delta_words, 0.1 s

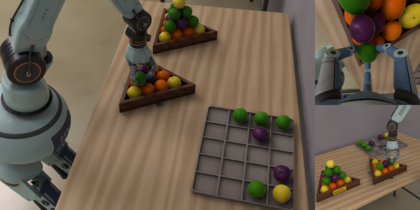R -67 1010 1183, 0 100 1, 64 0 -77, 48, tips 0 -32 146, 28 16 146, -27 16 146. Base. Camera 1113, 0 70 71, 100 0 0

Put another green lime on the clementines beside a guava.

R down 7 tipaway 0 close 15t500504498i495498499m504497499 B500500500
